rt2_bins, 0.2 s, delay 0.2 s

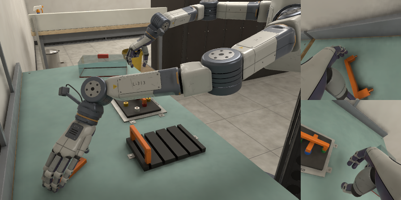R 676 68 110, 4 2 -100, 86 50 4, 44, tips 15 17 124, 23 76 126, 6 76 125, -10 40 66, -22 39 60. L 608 706 21, 15 -1 -99, -9 -100 0, 96, tips 15 26 115, 21 -120 115, 4 -120 117, -12 -121 113, -29 -117 92. Base. Camera 223 1093 470, 32 -84 -44, -94 -35 -1

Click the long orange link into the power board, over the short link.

0 128 128 128 128 128 128 138 128 128 128 128 128 128 128 128 128 128 128 128 128 128 128 128 128 127 128 128 128 0 128 128 128 128 128 128 128 128 128 128 128 128 128 128 128 128 128 128
